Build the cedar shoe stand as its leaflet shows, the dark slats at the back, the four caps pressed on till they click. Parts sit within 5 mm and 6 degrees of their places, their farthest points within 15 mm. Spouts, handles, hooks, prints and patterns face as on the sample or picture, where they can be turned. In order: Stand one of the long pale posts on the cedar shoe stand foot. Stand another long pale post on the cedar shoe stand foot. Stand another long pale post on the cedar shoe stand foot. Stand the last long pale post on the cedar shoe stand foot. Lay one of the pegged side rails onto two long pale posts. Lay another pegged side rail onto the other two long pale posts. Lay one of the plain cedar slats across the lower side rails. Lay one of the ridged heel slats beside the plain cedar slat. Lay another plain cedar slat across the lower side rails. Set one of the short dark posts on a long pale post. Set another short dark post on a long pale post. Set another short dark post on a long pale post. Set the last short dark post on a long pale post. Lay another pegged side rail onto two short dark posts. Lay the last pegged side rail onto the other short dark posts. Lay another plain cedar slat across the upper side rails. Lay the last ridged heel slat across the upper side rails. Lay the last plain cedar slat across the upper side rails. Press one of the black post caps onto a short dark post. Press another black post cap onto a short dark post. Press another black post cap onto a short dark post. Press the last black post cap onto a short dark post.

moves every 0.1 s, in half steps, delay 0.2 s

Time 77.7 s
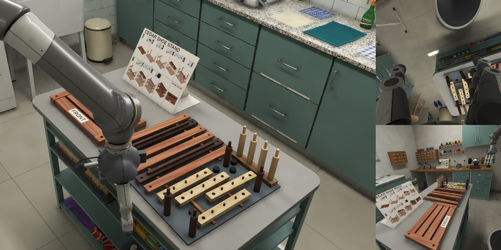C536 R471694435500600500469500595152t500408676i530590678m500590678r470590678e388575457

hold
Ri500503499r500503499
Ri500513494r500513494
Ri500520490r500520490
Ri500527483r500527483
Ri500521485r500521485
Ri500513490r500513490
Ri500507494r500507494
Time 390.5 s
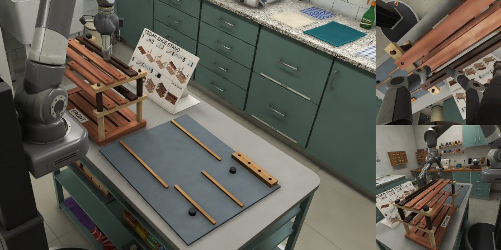C536 R433690630500600501495499600035t500470676i530624657m500528678r470623659e421579541

R591502451500506500500
R591502451499506498500
R593500452499508498500
R593502452498508500500
R591504451500506500500
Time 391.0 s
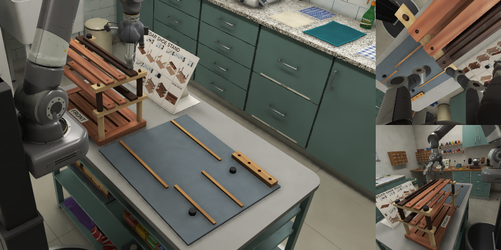C536 R459690617500600501502499600035t500470676i530624657m500528678r470623659e426577534

R591504451500506500500
R591506451498508500500
R591510451498508500500
R593512452500508498500
R591514451500506498500
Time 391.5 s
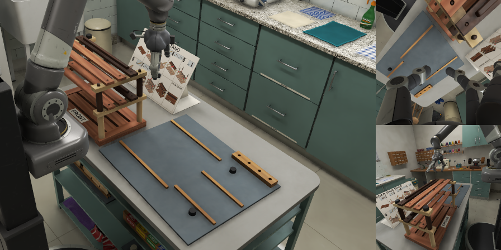C536 R487692602499600500509500600035t500470676i530624657m500528678r470623659e435578531

R591516451500506500500
R589520453500506500500
R591524453499508498500
R589528453499508498500
R587532454500506498500
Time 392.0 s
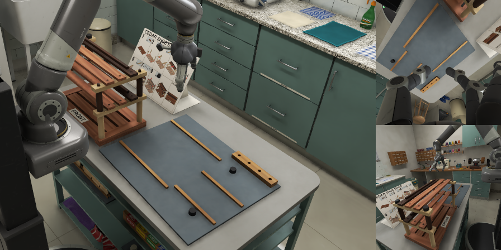C536 R510696589499600500515500599035t500470676i530624657m500528678r470623659e444582531

R587538454500506498500
R584542456500506500500
R580548457500506500500
R577554458500506498500
R573560461500506498500
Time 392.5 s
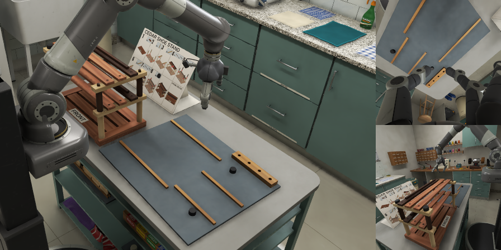C536 R537707575499600500522501598035t500470676i530624657m500528678r470623659e463594531

R570566463500506498500
R565574466500504498500
R556582470500504498500
R547588474500504498500
R539592480
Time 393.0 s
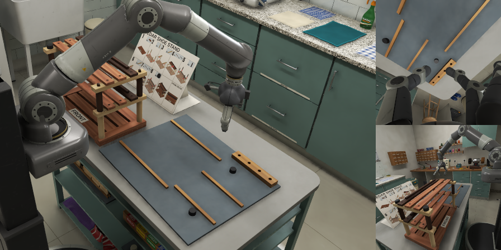C536 R556725565499600499527501596035t500470676i530624657m500528678r470623659e479610531

R532596485500502498500
R525598489
R516594493500502498500
R507584496
R502560499
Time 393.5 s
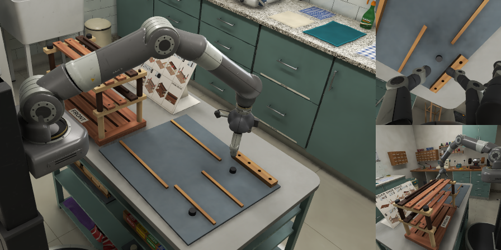C536 R566752559499600499529501596035t500470676i530624657m500528678r470623659e490630532

R500538500
R500518502
hold
hold
hold
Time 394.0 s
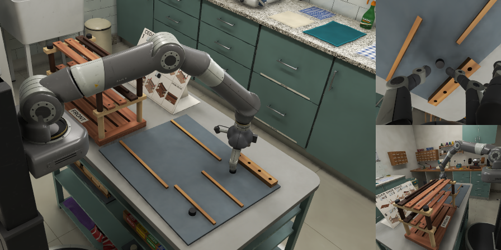C536 R566764559499600499529501596035t500470676i530624657m500528678r470623659e492636532

hold
hold
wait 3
R500508502
R501518504500500498500
R501530504
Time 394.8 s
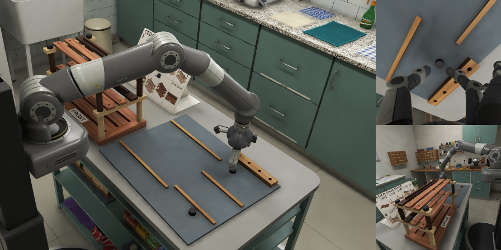C536 R566765559500600499529501596035t500470676i530624657m500528678r470623659e492636532

R501534504
R500530502502498500500
R500520500
R500510498
hold
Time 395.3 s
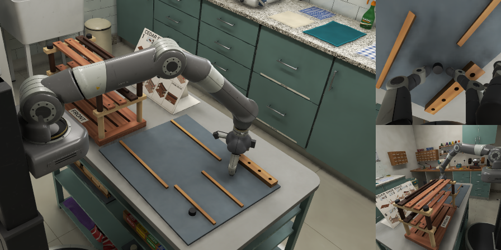C536 R566772560500600500529500596035t500470676i530624657m500528678r470623659e494641533

hold
hold
Rt500503500m500496500r500502498
Rt500504500m500495500
hold
Rt500504500m500495500
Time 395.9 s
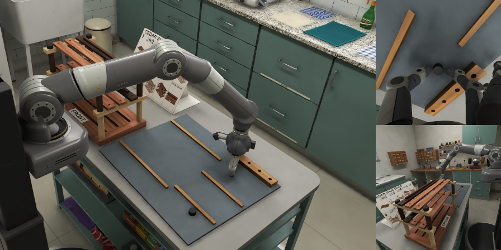C536 R566772560500600500529500596033t500470676i530624657m500526678r470622659e494642533

Rt500505500m500495500
Rm500495500
Rt500501500m500499500
Rt500506498i500498502m500491497r500501499
Rt500512496i500494505m500483493r500497502
Rt500516494i500493506m500478490r500494505
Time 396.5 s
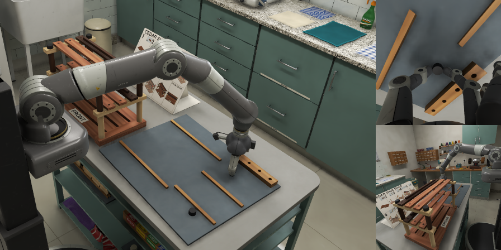C536 R566772560500600500529500596024t500473676i530624657m500521678r470622660e494642533

R500500500i500492506m500479491r500493506
R498486501t500511497i500492506m500485495r500494504
R495470503500504500500t500507498i500492506m500491497r500495504
R480450514500510500500i500492505r500495503
R459440525500518500500i500492505r500494504
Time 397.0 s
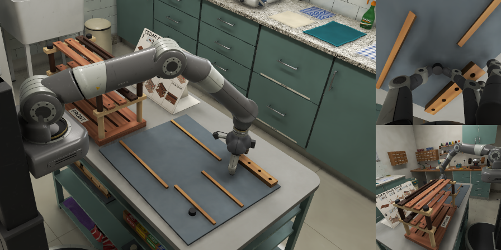C536 R566770560500600500529500596021t500475675i530613666m500519678r470611668e494641532

R444436538500526500500i500492505m500489496
R432438546500532500500t500509497i500492505m500486495r500496502
R428442547500534502500t500511497i500492504m500484494r500499501
R427444549500534502500t500512496m500482493r500499500
R425446548500536502500t500514495i500496501m500480492
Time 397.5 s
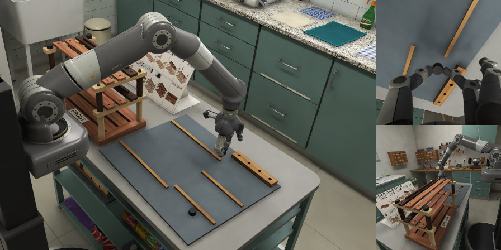C536 R552754570501600501550499586022t500475675i530601674m500520678r470604673e484623538

R425446548500536502500t500515495i500497501m500477491r500500499
R427446551500534502500r500497501
R427446551500534502500r500495503
R427446549498534501500r500494503
R425446548498534501500
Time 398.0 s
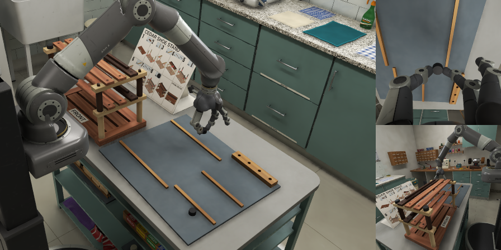C536 R530737585501600501579499562020t500476675i530595676m500519678r470601674e464604547

R427446551500534502500
R427446549500534502500r500498501
R427448549500534502500
R427448549500536500500
R425446550500536500500
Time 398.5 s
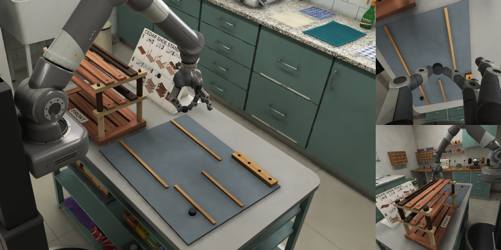C536 R512724597501600500593499536020t500476675i530595676m500519678r470596676e449595551

R425446550500534502500
R427446549500534502500
R429446549500534500500
R427448549500534500500
R425446548500534502500
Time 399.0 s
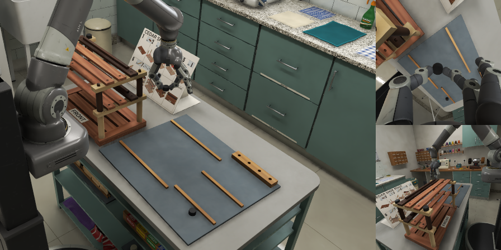C536 R489707612501600501600499499020t500476675i530595676m500519678r470595676e429586552

R427448549500534502500
R429452549500534500500
R432466546500532500500
R441480540500528502500
R464504524500518502500
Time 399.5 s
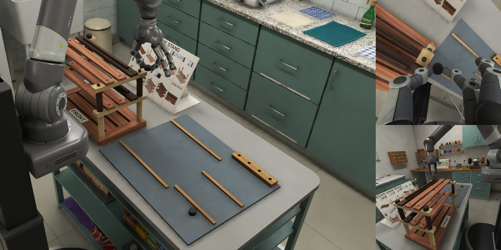C536 R471695625501600501595499469020t500476675i530595676m500519678r470595676e420584551

R485520511500508500500
R495518503t500512496m500481492r500499500
Rt500508498i500499501m500488496
Rt500506498m500490496
Rm500490497
